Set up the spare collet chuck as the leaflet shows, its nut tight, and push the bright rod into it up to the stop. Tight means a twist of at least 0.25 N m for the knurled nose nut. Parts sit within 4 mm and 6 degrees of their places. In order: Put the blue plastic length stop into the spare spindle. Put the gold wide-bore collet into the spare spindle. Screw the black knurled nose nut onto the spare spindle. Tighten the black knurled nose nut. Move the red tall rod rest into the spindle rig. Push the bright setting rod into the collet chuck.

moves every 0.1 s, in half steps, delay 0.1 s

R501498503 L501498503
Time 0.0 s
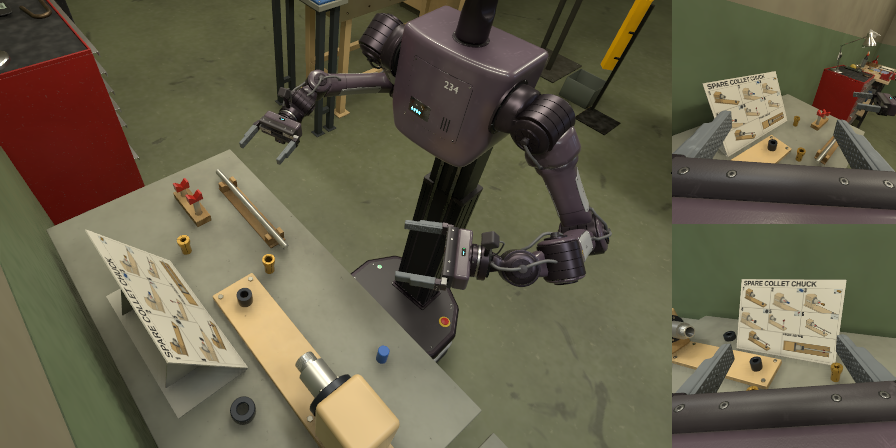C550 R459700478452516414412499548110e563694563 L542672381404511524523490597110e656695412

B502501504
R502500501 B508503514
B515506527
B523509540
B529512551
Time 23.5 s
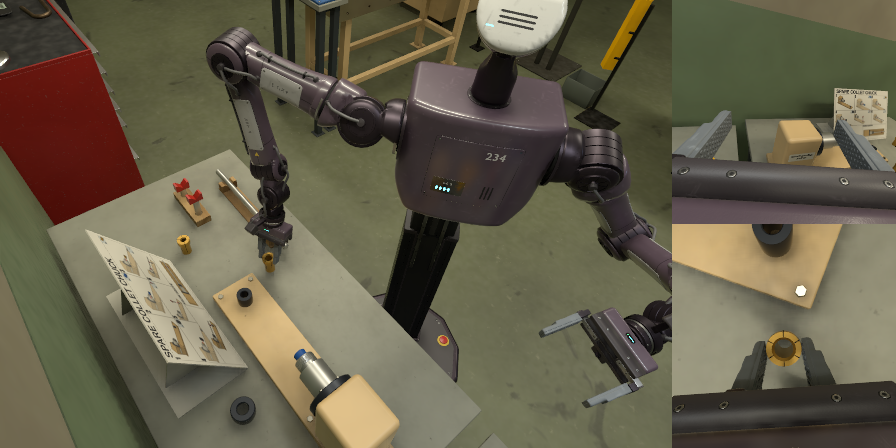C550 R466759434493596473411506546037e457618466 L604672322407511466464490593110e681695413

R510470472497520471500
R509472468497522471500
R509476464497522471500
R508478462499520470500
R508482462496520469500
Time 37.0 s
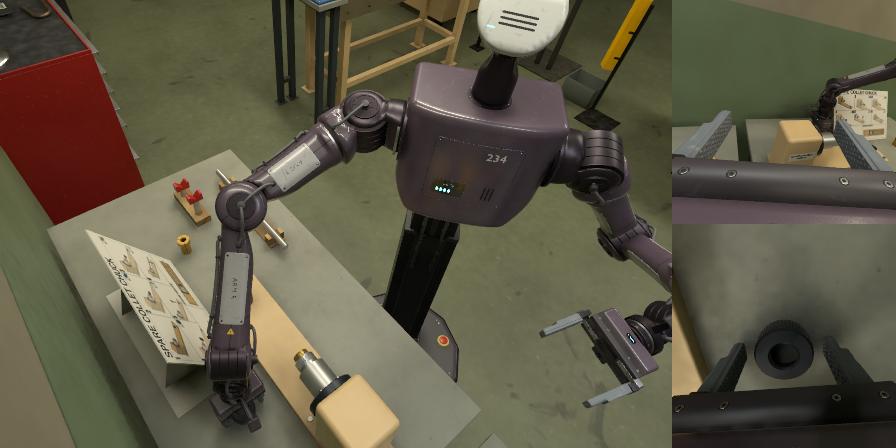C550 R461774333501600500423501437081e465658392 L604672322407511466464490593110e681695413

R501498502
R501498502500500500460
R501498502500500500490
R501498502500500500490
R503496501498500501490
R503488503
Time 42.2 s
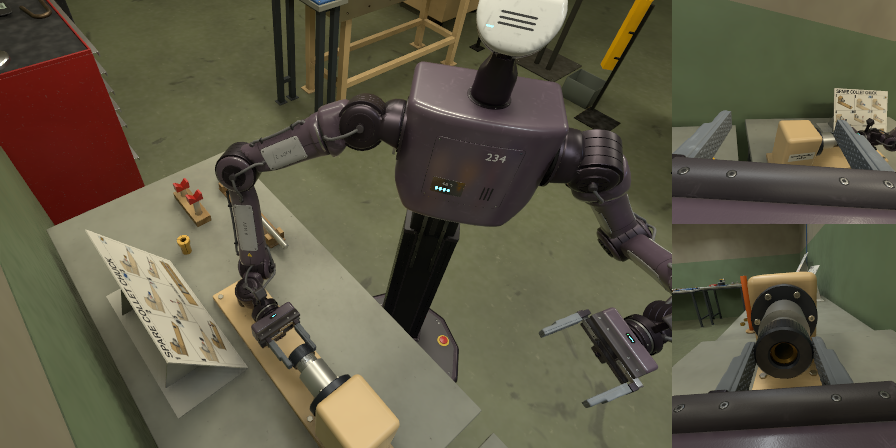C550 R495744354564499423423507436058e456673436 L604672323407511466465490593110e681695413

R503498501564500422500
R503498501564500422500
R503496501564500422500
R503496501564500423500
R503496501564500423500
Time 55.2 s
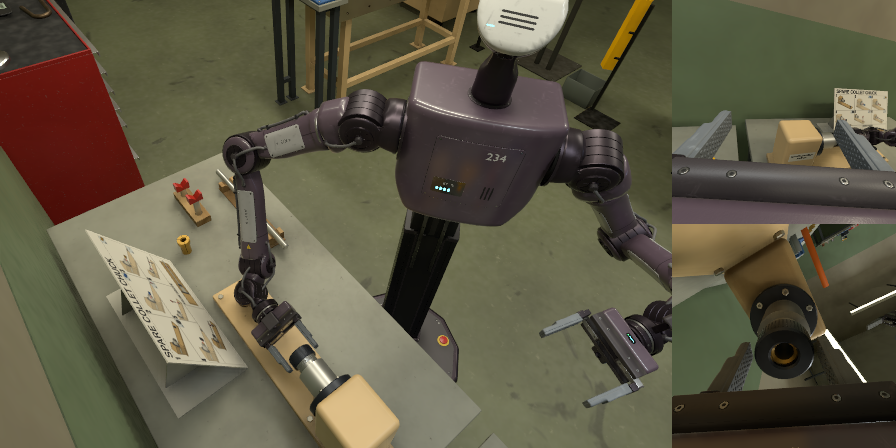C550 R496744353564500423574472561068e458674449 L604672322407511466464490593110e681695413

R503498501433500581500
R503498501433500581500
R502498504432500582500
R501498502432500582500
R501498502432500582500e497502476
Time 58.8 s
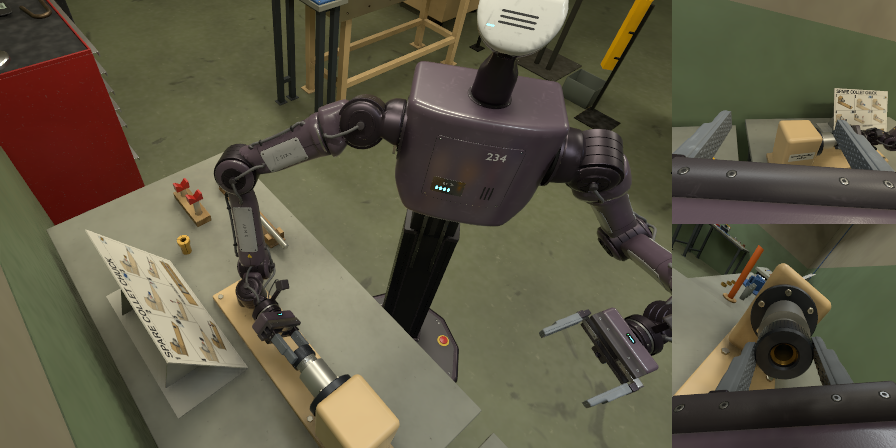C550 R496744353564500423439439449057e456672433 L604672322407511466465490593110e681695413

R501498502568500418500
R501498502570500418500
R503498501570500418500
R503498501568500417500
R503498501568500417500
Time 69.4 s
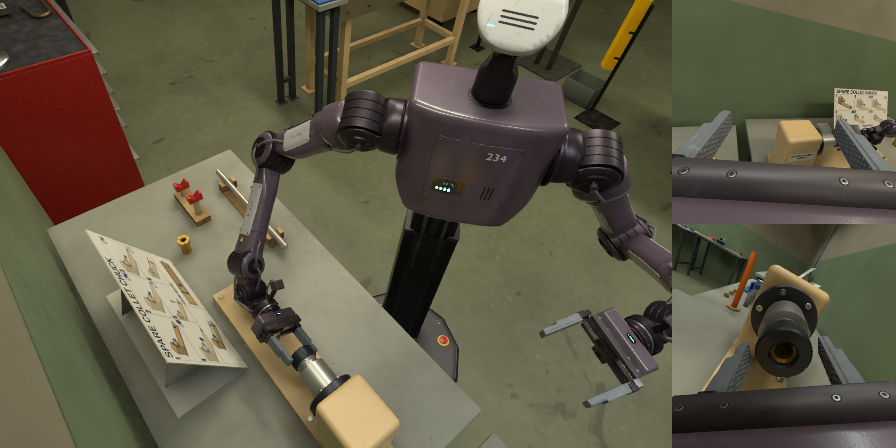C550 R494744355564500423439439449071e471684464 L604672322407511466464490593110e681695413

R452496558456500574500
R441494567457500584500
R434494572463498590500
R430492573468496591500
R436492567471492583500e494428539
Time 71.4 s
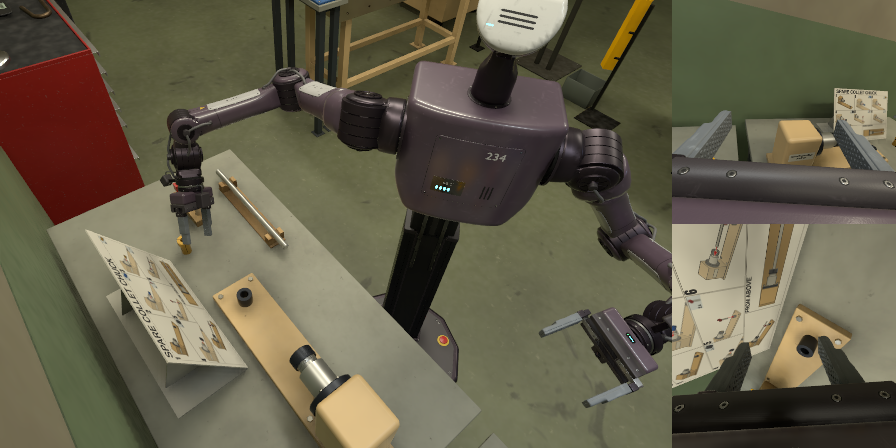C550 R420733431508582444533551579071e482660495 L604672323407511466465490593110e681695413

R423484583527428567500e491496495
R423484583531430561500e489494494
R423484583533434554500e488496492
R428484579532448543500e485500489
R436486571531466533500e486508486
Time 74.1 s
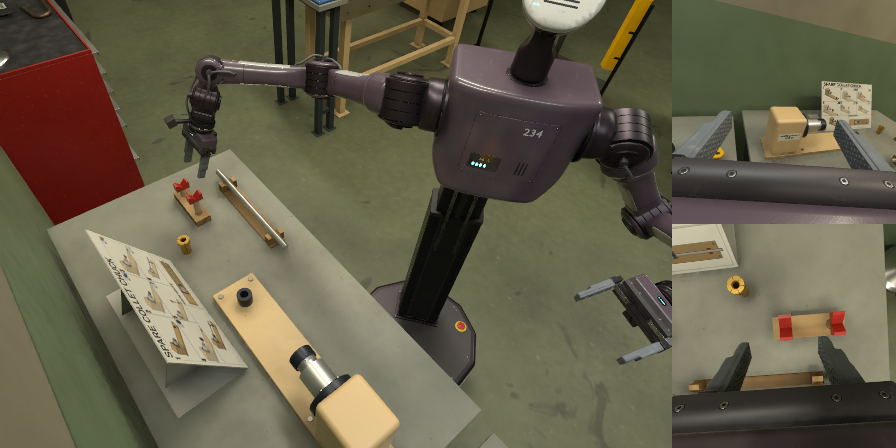C550 R411725488473594477436500577071e500661509 L627671342406510467466490593110e703695430

hold
hold
hold
hold
hold
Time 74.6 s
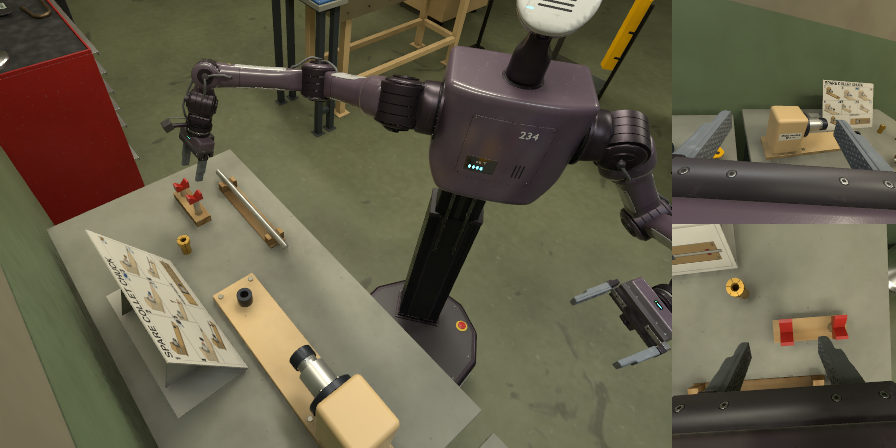C550 R408727485474594478436500577071e499661509 L624672339406512467466490593110e703695429

hold
hold
hold
hold
E494501
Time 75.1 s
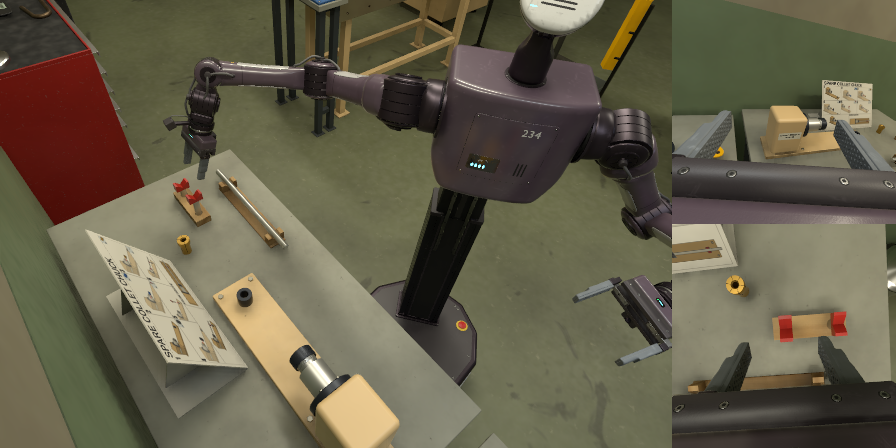C550 R409726486474594478436500577071e500661509 L624672340406511467466490593110e703695430

E473503
E443507
E418510
E411511
E426509
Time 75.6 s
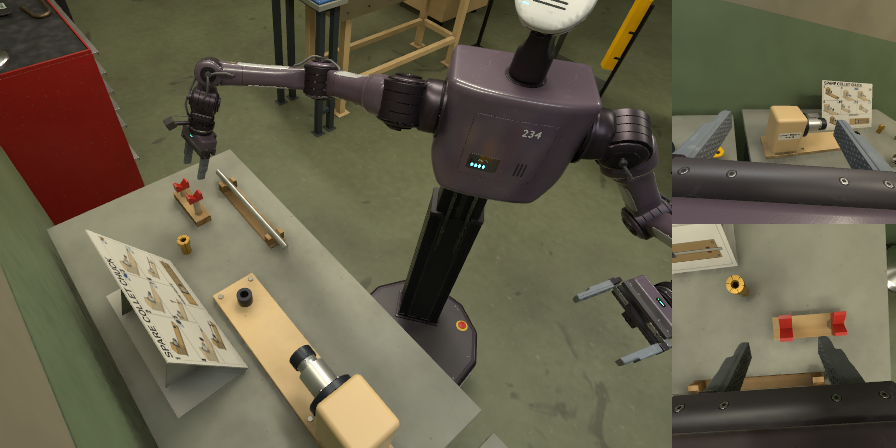C550 R409726486473594478436500577071e500661509 L625672340406511467466490593110e703695430

hold
hold
hold
hold
hold
hold
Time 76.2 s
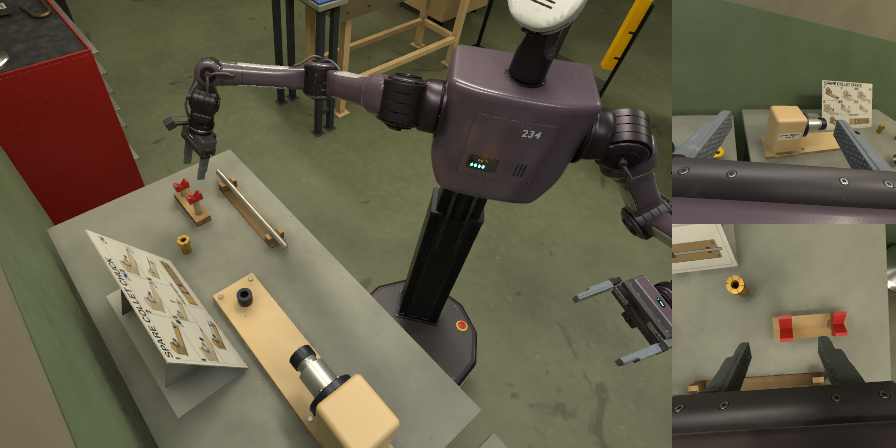C550 R409726486473594478436500577071e500661509 L625672340406511467466490593110e703695430

hold
R500512500
R497528497
R494546495
R490558494
R491550495
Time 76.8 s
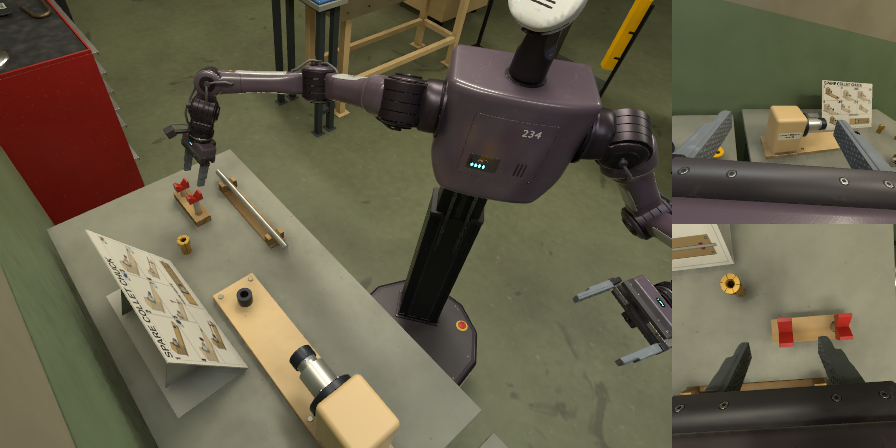C550 R407734485474594478436500577071e499663507 L625672340406511467466490593110e703695430

R496534496
R500514500
hold
hold
hold
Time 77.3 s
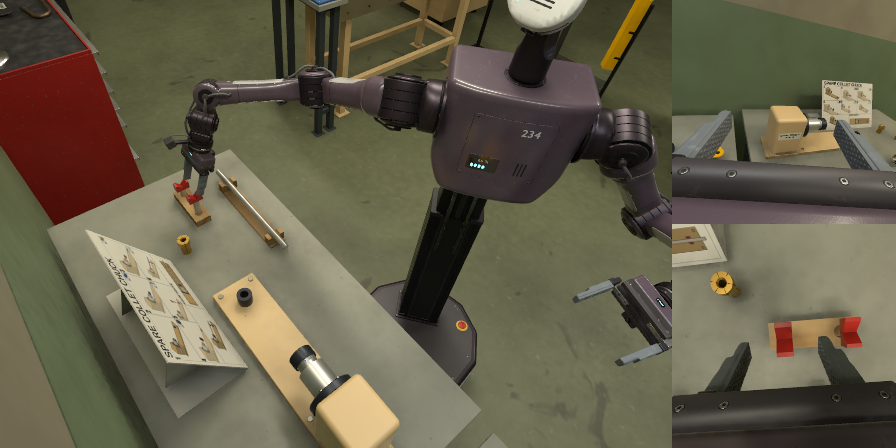C550 R406741484473594478436500577071e497665505 L625672340406511467466490593110e703695430

R500508500500500500476
R501518499
R500528497
R499536499499500501500
R497540497
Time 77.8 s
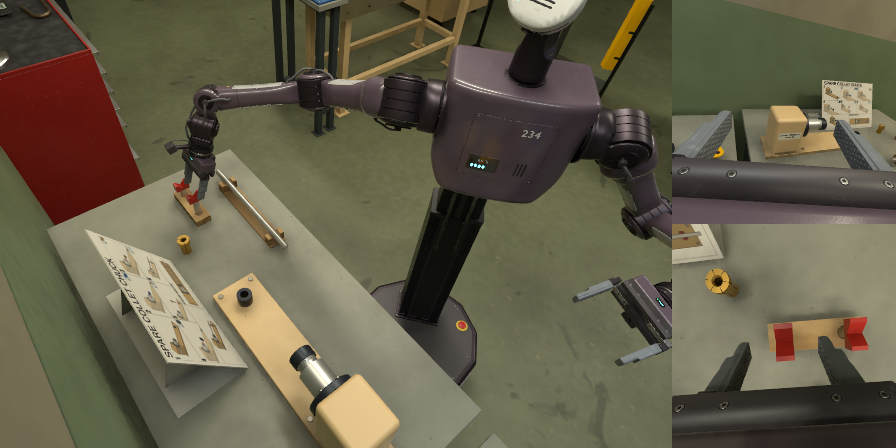C550 R405747484473594478436500577062e496667503 L625672340406511467466490593110e703695430

R497538497
R498530496
R499522499
R500512500
R503506500
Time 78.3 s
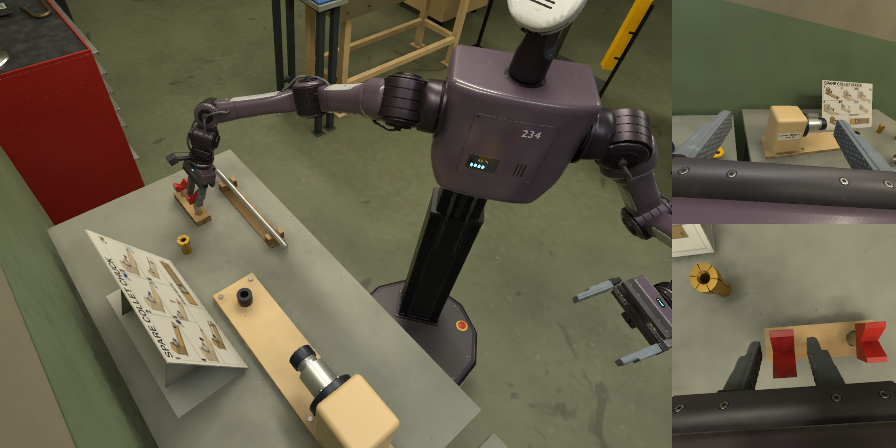C550 R404755483473594478436500577047e494669500 L625672340406511467466490593110e703695430

R501502501
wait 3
R503498500500500500460
R503498500500500500460
R501498501500500500460
hold
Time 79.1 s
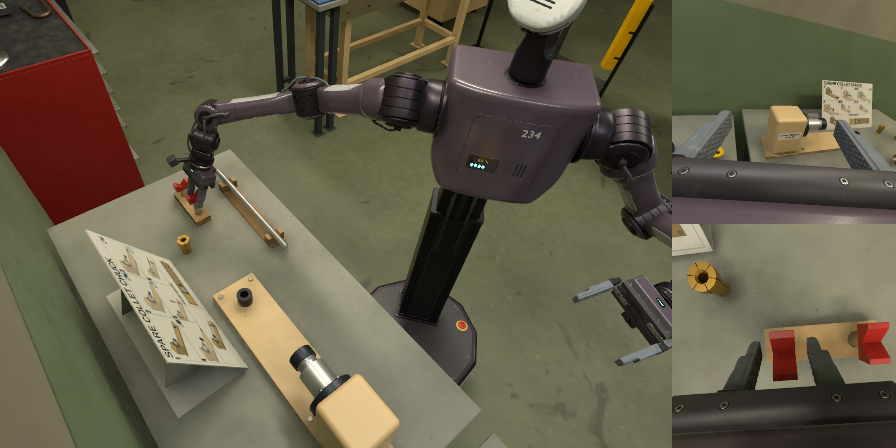C550 R404756483473594478436500577047e494669499 L625672340406511467466490593110e703695430

R504498501500500500462
hold
hold
hold
R501494501
R501486501e501502499
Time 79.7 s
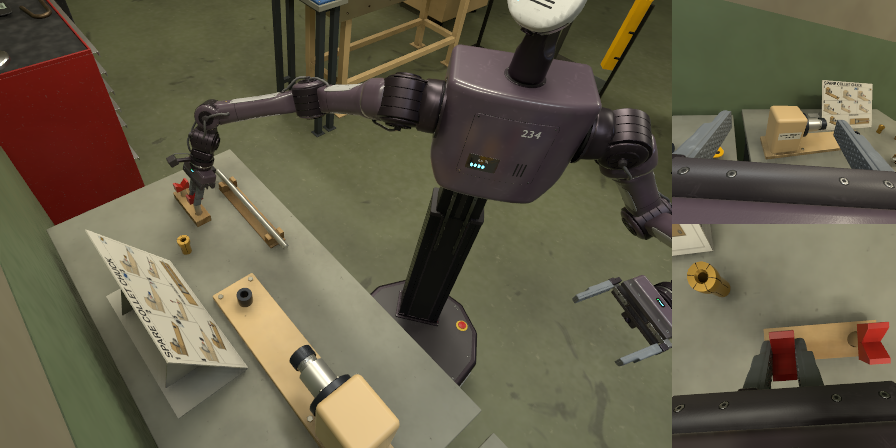C550 R404756483473594478436500577022e494669499 L625672340406511467466490593110e703695430

R503472500
R505458497
R512444487
R522438472
R533438454
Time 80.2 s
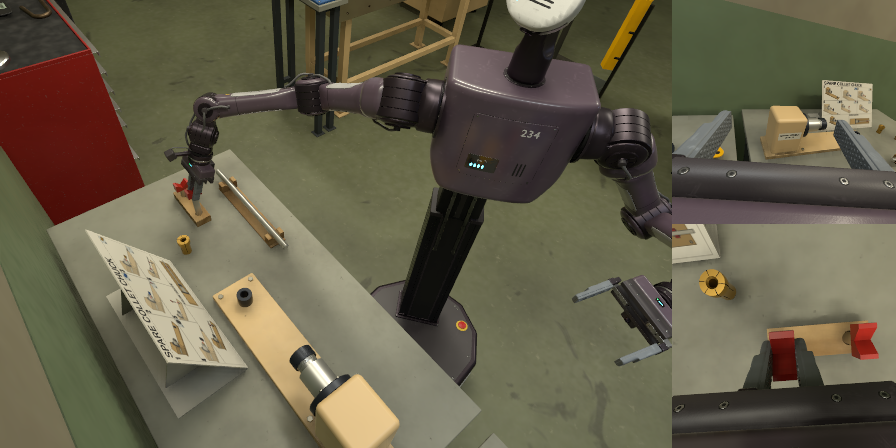C550 R405748481473594478436500577022e496668502 L625672340406511467466490593110e703695430

R543444436
R549452423
R553460416e519522503
R554466412
R557470411
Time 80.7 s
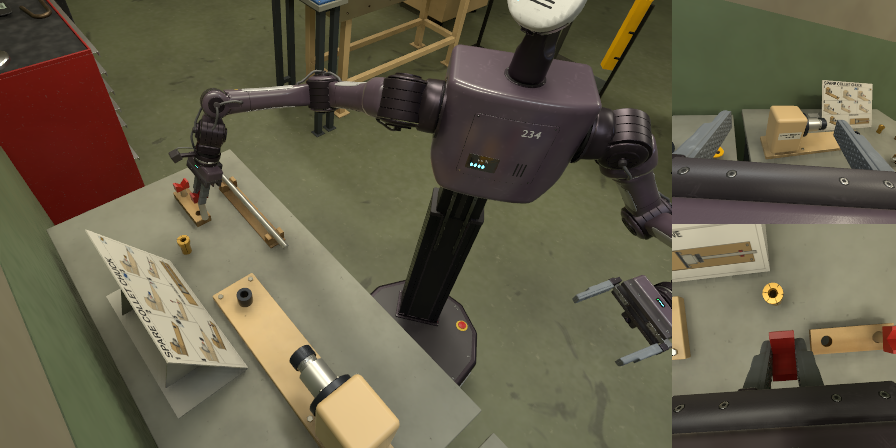C550 R416735463473594478436500577022e503671507 L625672340406511467466490593110e703695430

R558476410
R558480413e493498493
R558484410e483486495
R558490410e478490489
R560496411e476500479
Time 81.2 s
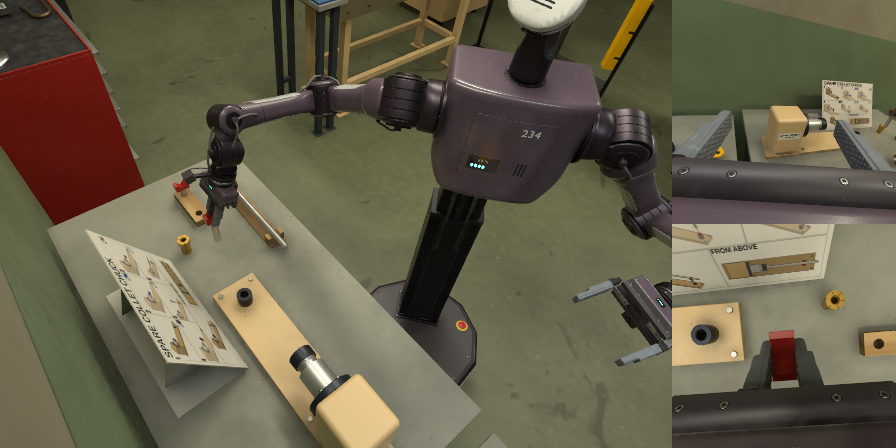C550 R431729438473594478436500577022e502672505 L625672340406511467466490593110e703695430

R558500410e471500472
R558508413
R554518417
R547524429
R536528447
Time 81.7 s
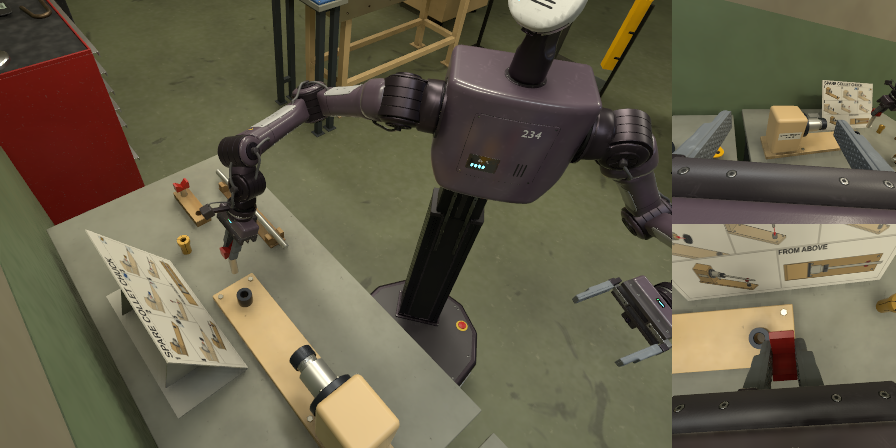C550 R448733412473594478436500577022e492671495 L625672340406511467466490593110e703695430

R525526469
R513518488
R505506497
hold
hold
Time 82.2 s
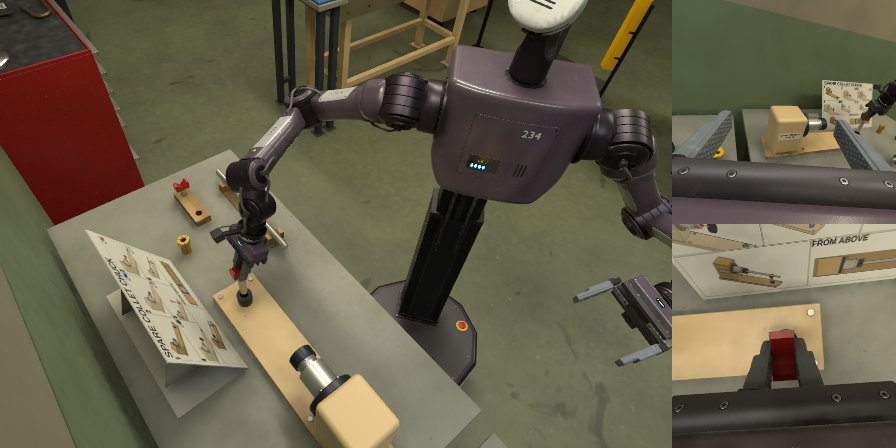C550 R452739405473594478436500577022e490672493 L625672340406511467466490593110e703695430

hold
hold
R503496503
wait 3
R503498503
R503502503499500501500
R503510503
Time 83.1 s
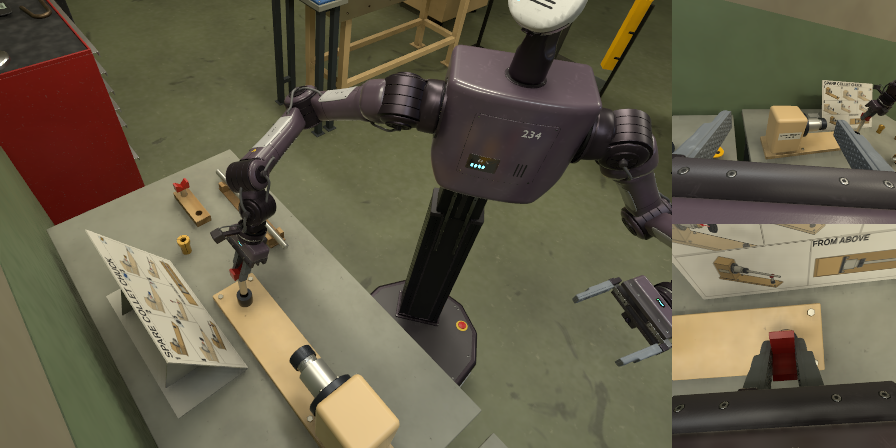C550 R452739405473594478436500577022e490672493 L625672340406511467466490593110e703695430

R503516503
R501520501
R503522503
R503524503
R503524503
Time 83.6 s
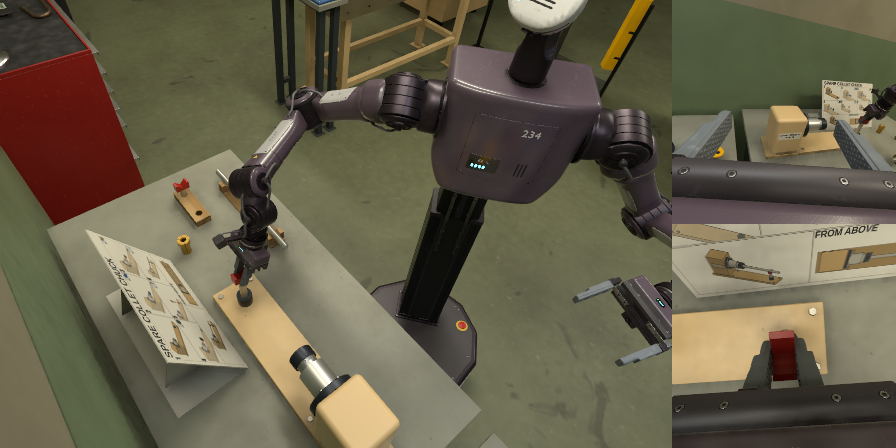C550 R452746405473594477436500577022e492673493 L625672340406511467466490593110e703695430

R503520503
R503516503
R503508503
R503504503
hold
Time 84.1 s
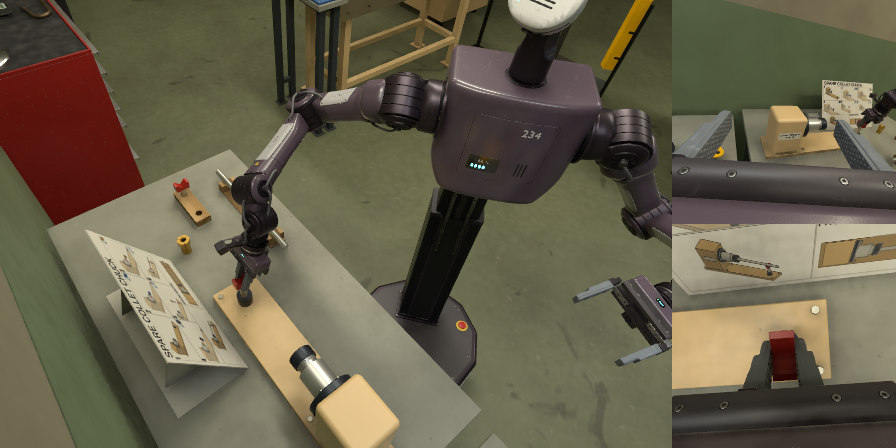C550 R452751405473594477436500577022e492674493 L625672340406511467466490593110e703695430

hold
hold
R501500501500500500523
hold
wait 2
R501498501
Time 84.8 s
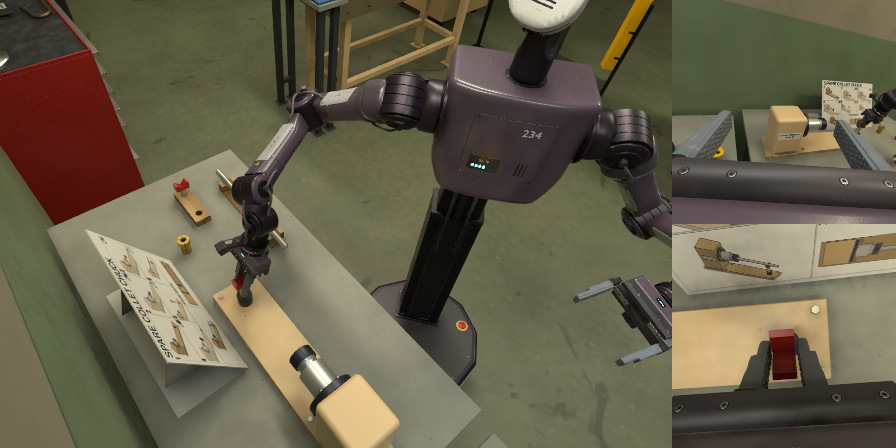C550 R452751405473594477436500577034e492674493 L625672340406511467466490593110e703695430

hold
R503494503
R501486501
R500476503
R502462504500502500500
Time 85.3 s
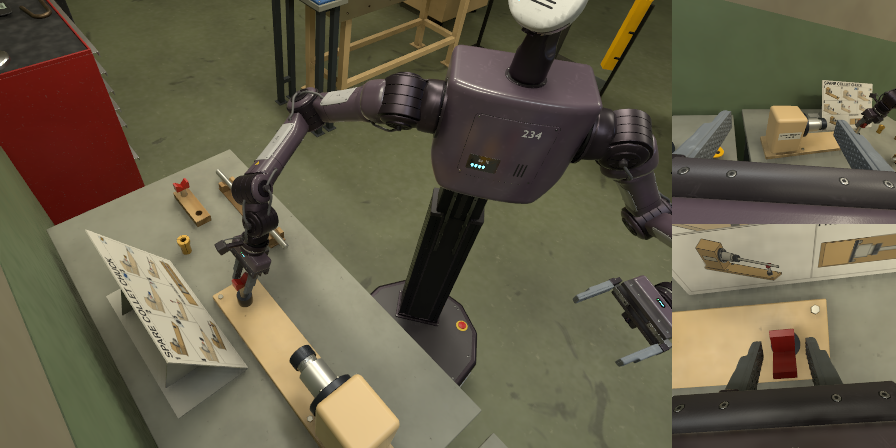C550 R452749405473593477436500577045e492673493 L625672340406511467466490593110e703695430

R501450511499506499500
R500446524497514497500
R500448540495522493500
R498456557494530492500
R497466570491534492500e532490542
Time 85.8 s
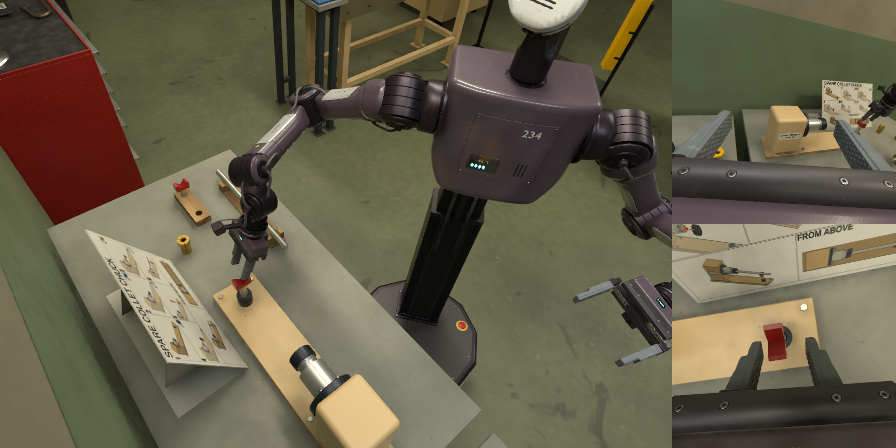C550 R452737410473594478445504583045e494673496 L625672340406511467466490593110e703695430

R498476575491536492500e540490549
R496486580491536492500e548500542
R496496580491536492500
R498504581492536491500
R497508582491536492500
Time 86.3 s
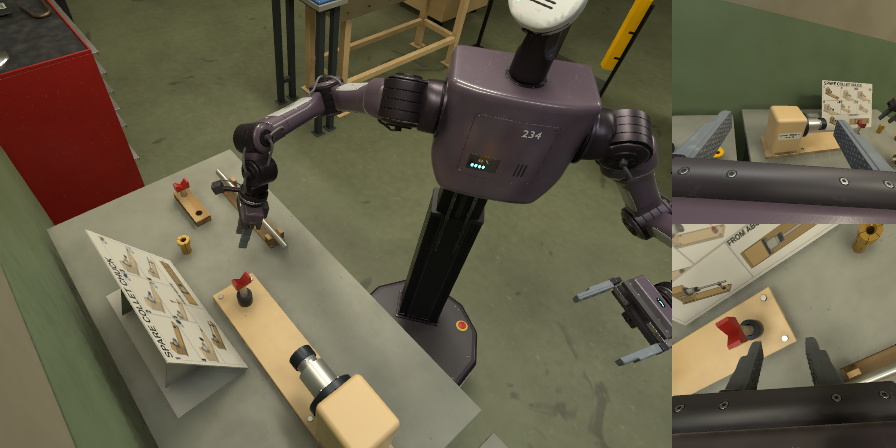C550 R451732431473594479476515596045e507673508 L625672340406511467466490593110e703695430

R495512581491536492500
R496516580490536491500
R496518580491536492500
R496522580491536492500
R496526577491536492500
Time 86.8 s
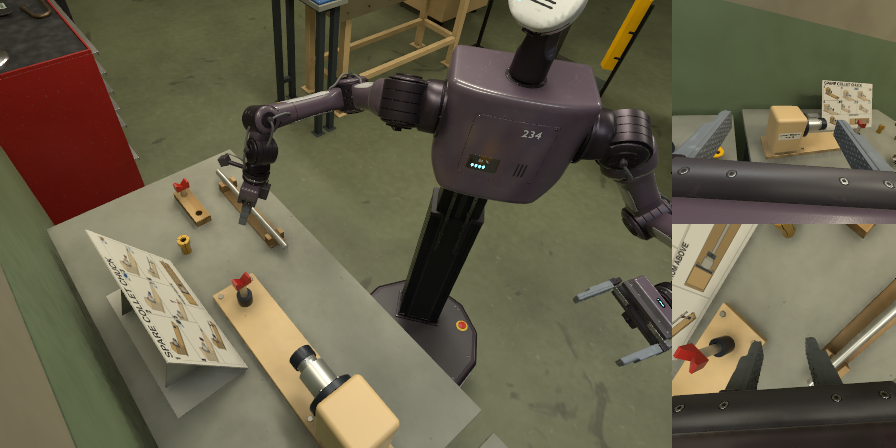C550 R449736452474594479511524596045e523675515 L625672340406511467466490593110e703695429

R495528575491536492500
R495532575491536492500e534520495
R493534574491536492500e531524490
R496538571492536491500e522518493
R496542568492536491500
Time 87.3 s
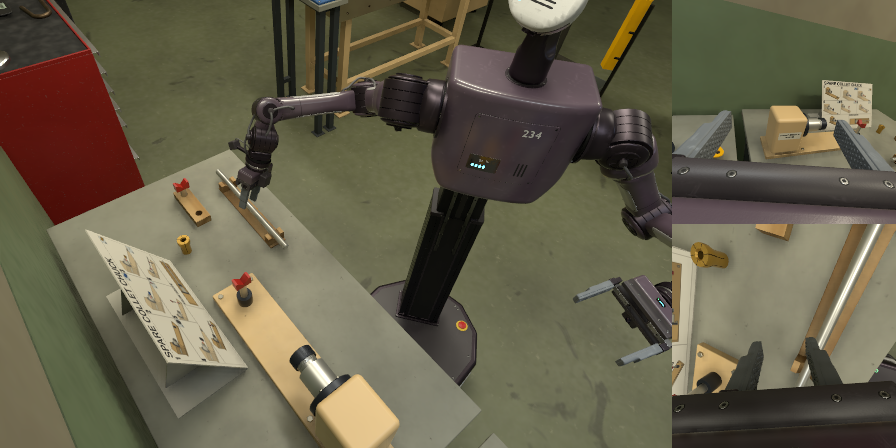C550 R448744473474595480545530584045e533679515 L625672340406511467466490593110e703695429

R494544561491534492500
R494542556491532492500
R496536544494526495500
R496526529497518497500
R498514514499510499500
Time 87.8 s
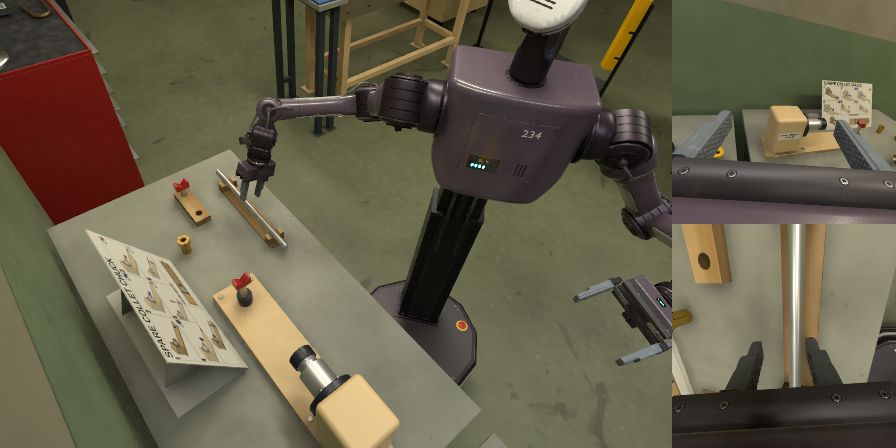C550 R446757490476595480571531563045e535682514 L625672340406511467466490593110e703695429

R500504506
R501500501
hold
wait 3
R497500500
hold
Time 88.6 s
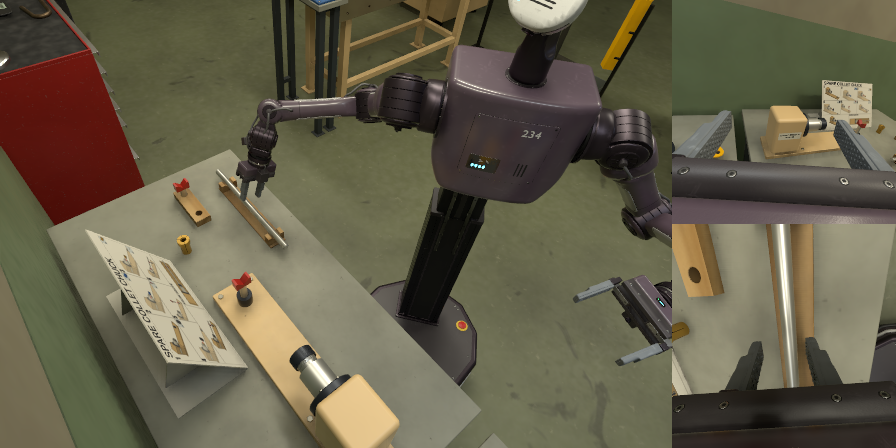C550 R446758491475595480573531560045e535682514 L625672340406511467466490593110e703695429

hold
hold
R501506499
R500518497
R497530497
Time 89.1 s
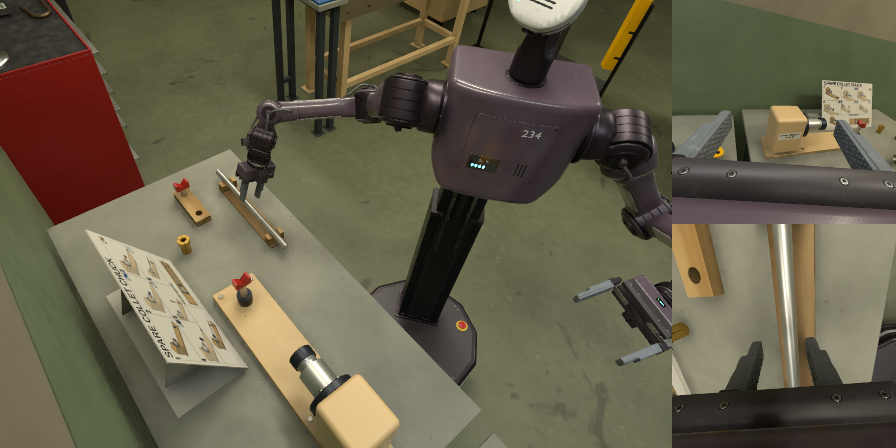C550 R445759491475595480573531561045e535683513 L625672340406511467466490593110e703695429

R497540497
R496540496
R497534497
R499522499
R499514499
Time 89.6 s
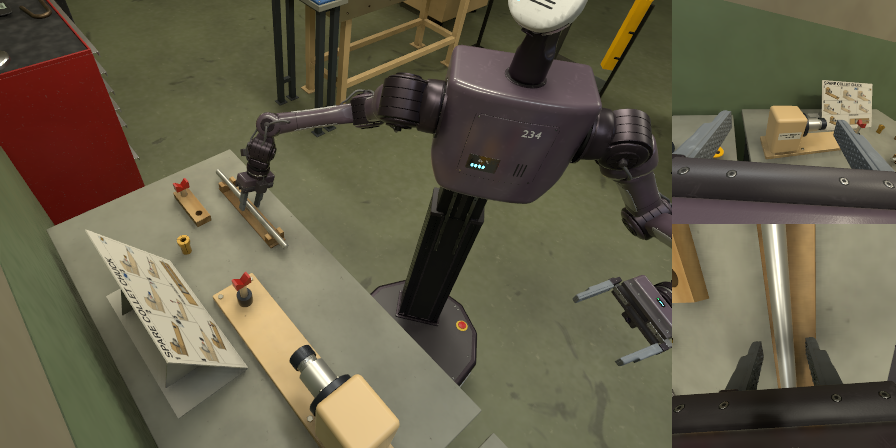C550 R444769490476595480573531560045e533685511 L625672340406511467466490593110e703695429

hold
hold
hold
R501500501499500499460
R501500501499500499460
R501498501500500500460
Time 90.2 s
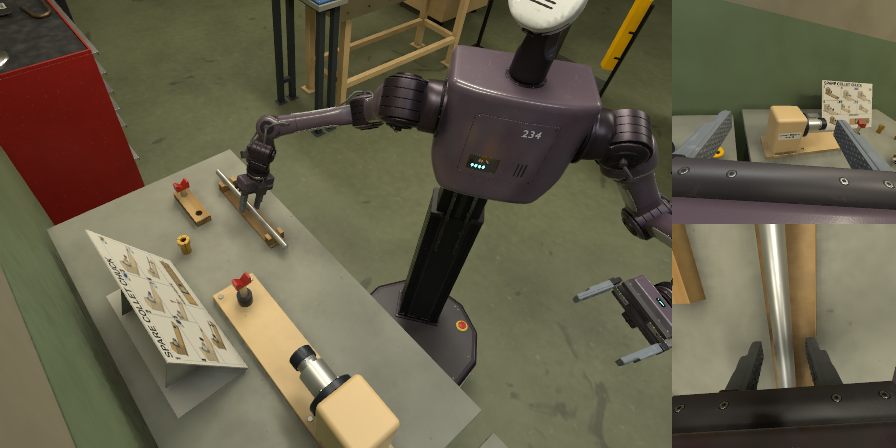C550 R444770490476595480573531560045e532686510 L625672340406511467466490593110e703695429

hold
R501498501500500500460
hold
hold
hold
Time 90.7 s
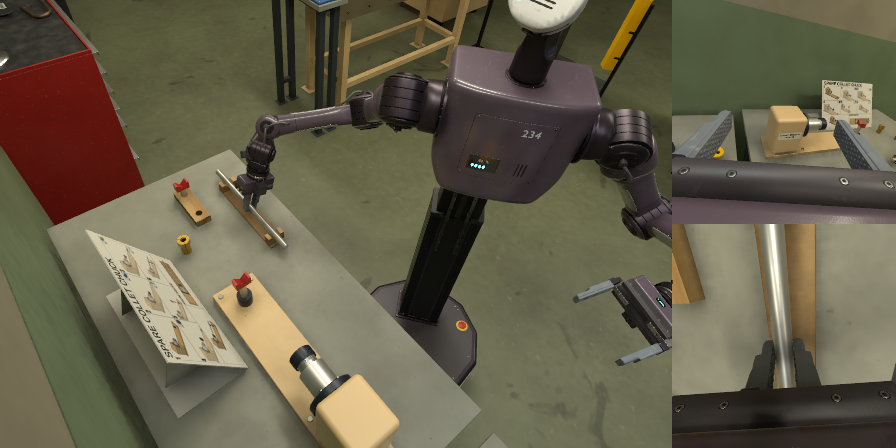C550 R444770490476595480573531560018e532686510 L625672340406511467466490593110e703695429

R500496500
R500488500e505504497
R501472499e507500501
R502452491
R504436480
R509420463
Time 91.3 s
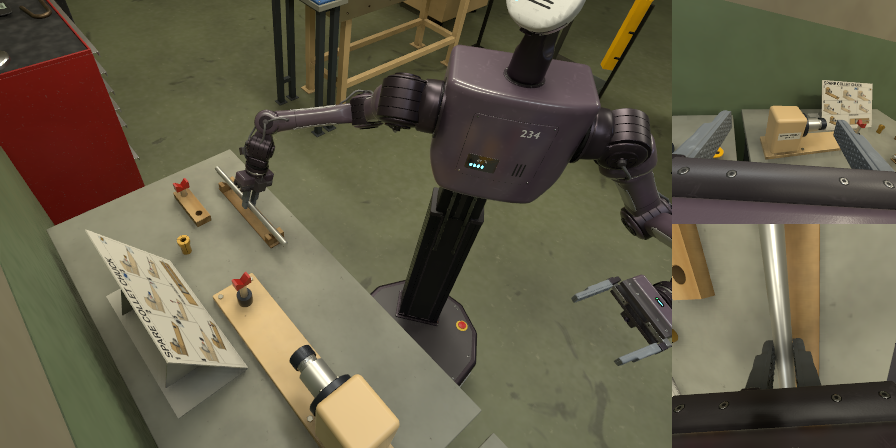C550 R444763488476595480574531560018e533685511 L625672340406511467466490593110e703695429

R511416445
R511420433
R512426420499498501500e485488505
R514432411e475480507
R517440405e462474509
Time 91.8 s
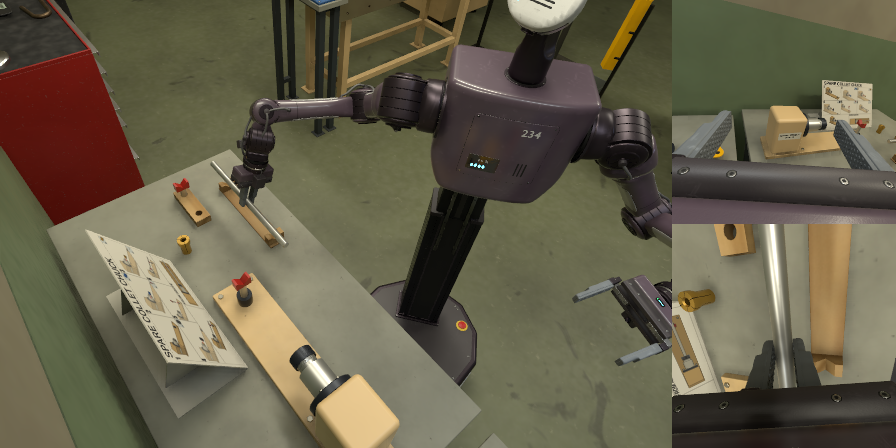C550 R447745471475595480574531560018e532683513 L625672340406511467466490593110e703695429

R518448404e451470507
R518454401499498501500e441466504
R519460400e433466494
R519466397e428480479
R519472397e420476470
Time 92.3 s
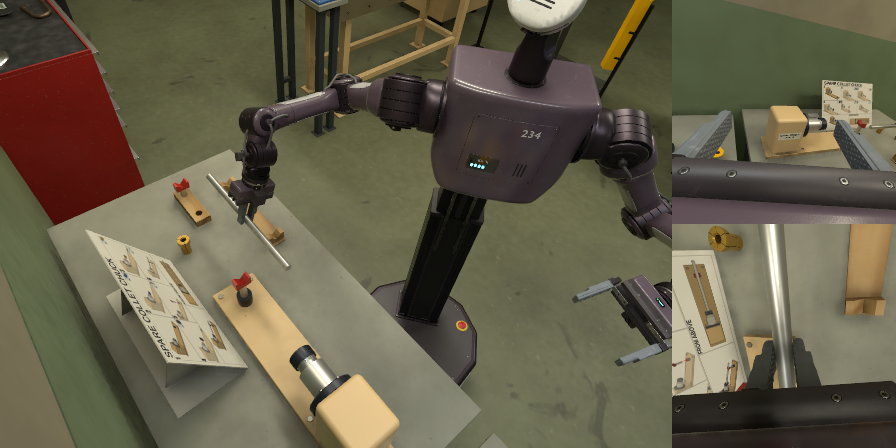C550 R451734444475595480573532560018e518675513 L625672340406511467466490593110e703695430

R518478395e414468464
R519486397e418474451
R521498398e424484441
R521510401
R518522410
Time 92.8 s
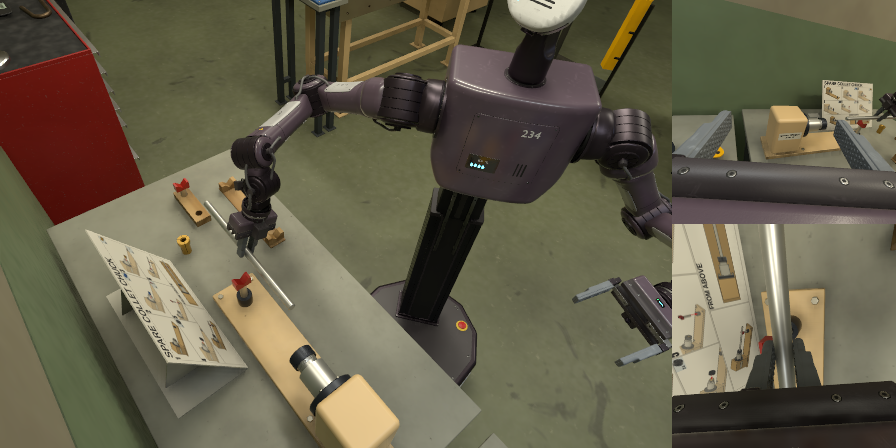C550 R455733415475595480573532560018e495669501 L625672340406511467465490593110e703695430

R515532423
R512538444499500501500
R508536467
R506526487
R505514497
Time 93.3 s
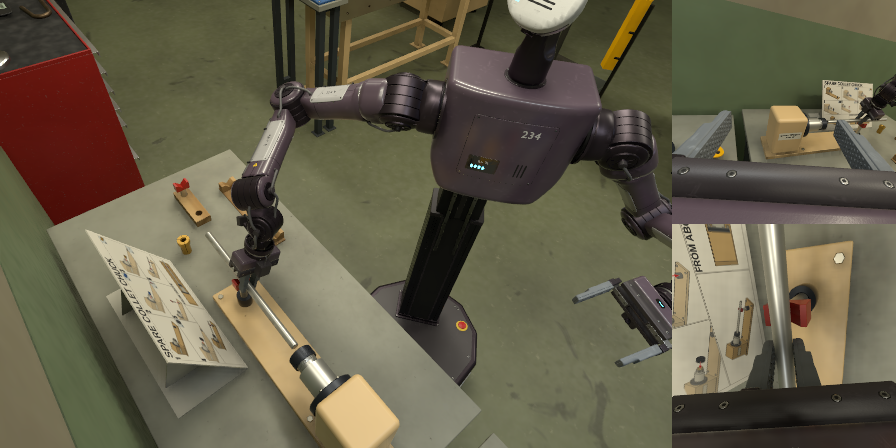C550 R458745398475595480573532560018e483665486 L625672340406511467466490593110e703695430

R504504501
hold
hold
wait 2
R504492504499500501500
hold
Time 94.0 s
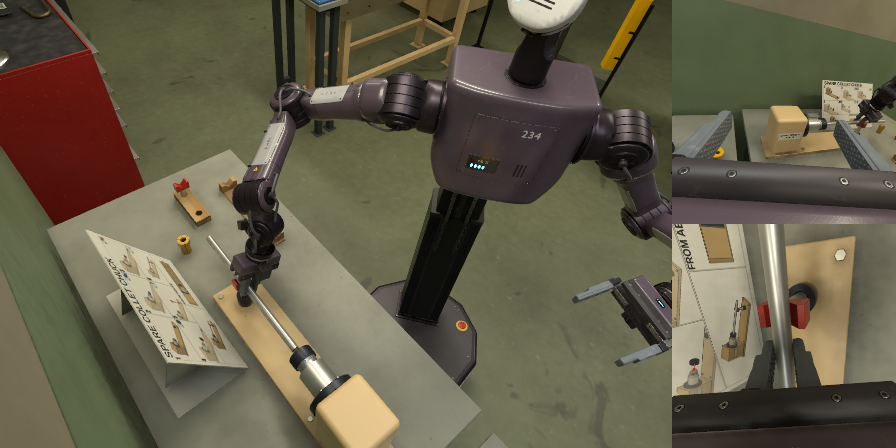C550 R458746398475595480573532560018e483666486 L625672340406511467466490593110e703695430

R506492502
hold
hold
hold
R506492500
R508492497
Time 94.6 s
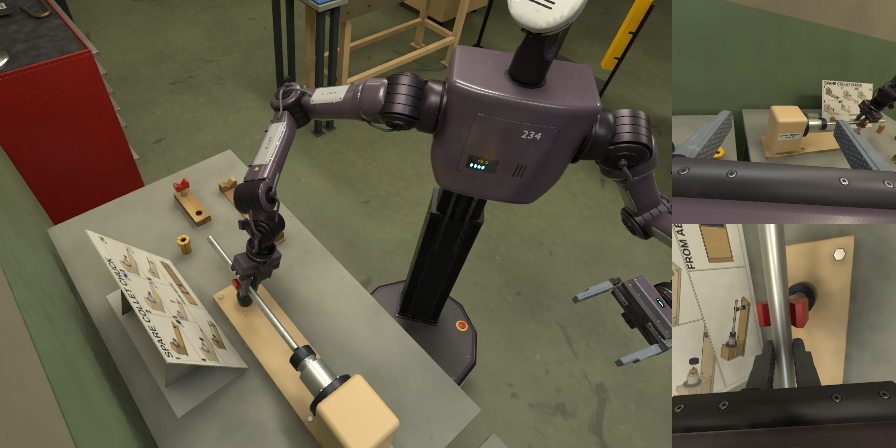C550 R458746398474595480573533560018e483666486 L625672340406511467466490593110e703695430

R511492491
R515492486
R519492482
R523492480
R524492479
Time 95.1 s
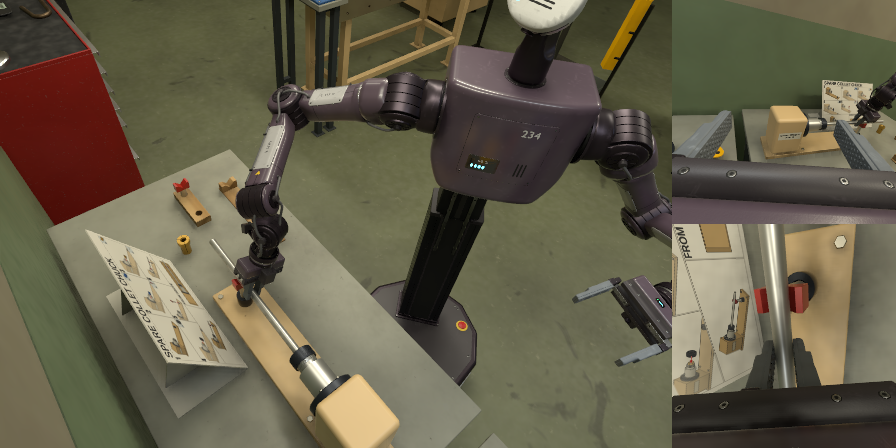C550 R461746394474595480573533560018e481666481 L625672340406511467466490593110e703695430

R524492479
R523492477
R523492477
R521492479
R522492482
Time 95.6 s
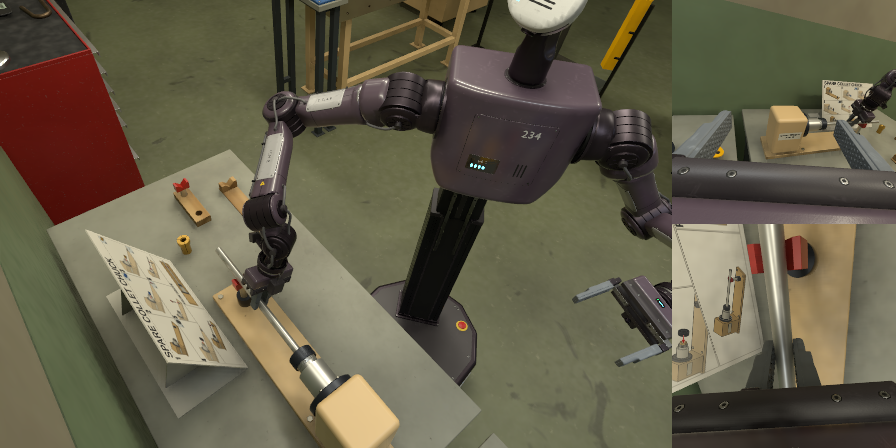C550 R466746388474595480573533560018e479667476 L625672340406511467466490593110e703695430

R520492483
R518492486
R512492492
R510494495
hold
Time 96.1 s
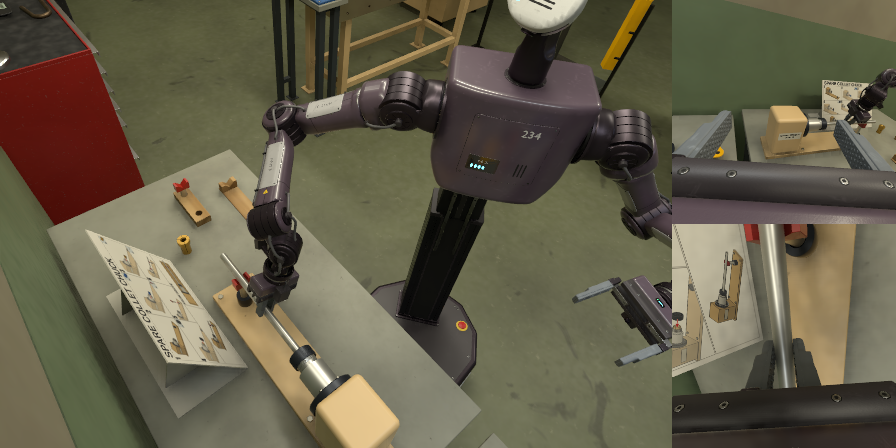C550 R470746384474595480573533560018e479670472 L624672340406511467466490593110e703695430

R508492497
hold
hold
R508496497498500499540
R508496497498500499540
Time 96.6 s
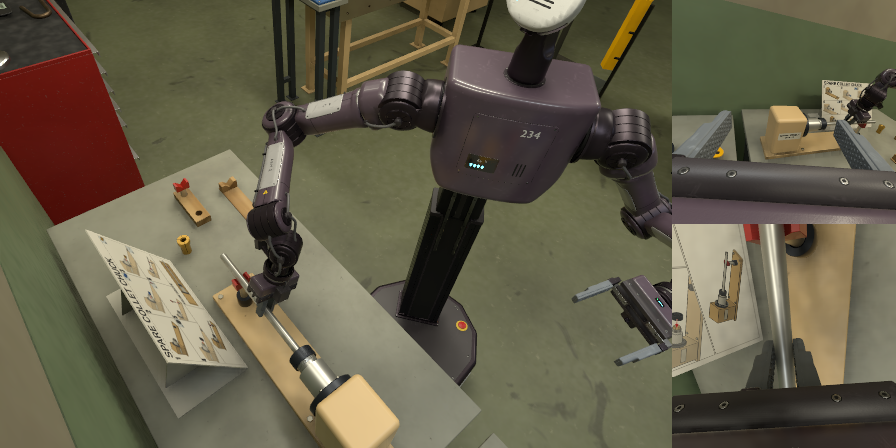C550 R469746384474595480573533560018e479670471 L624672340406511467466490593110e703695430

R508496497498500499540
R508496497498500499540
R508496497499500499540
R507500501500500500533
hold
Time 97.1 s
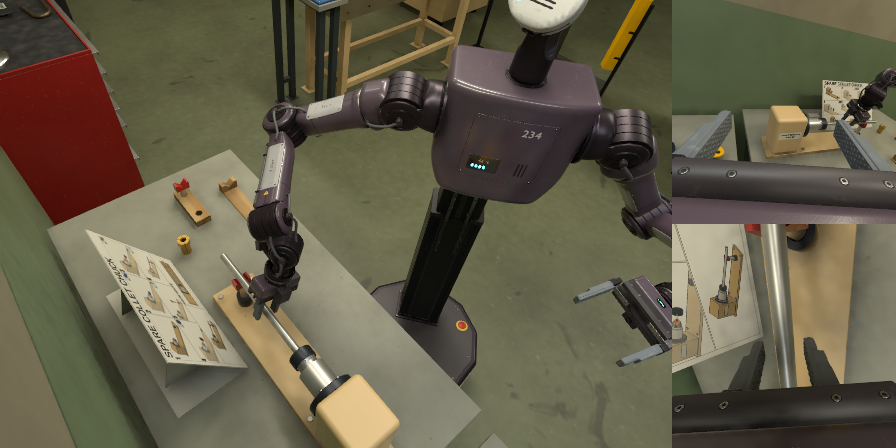C550 R471746382474595480573533560048e479670471 L625672340406511467465489593110e703695430

R500500506
hold
R502492507
R506480508
R509460514e480456501
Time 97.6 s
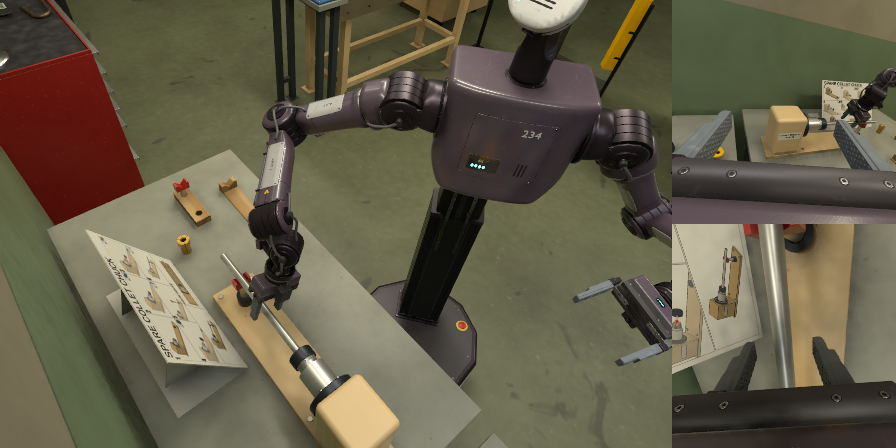C550 R471745384474595480573533560059e479670471 L625672340406511467466490593110e703695430

R510442519e470426503
R513426528e475422507
R515418532e488446516
R513426530e497472521
R512436526e500480516
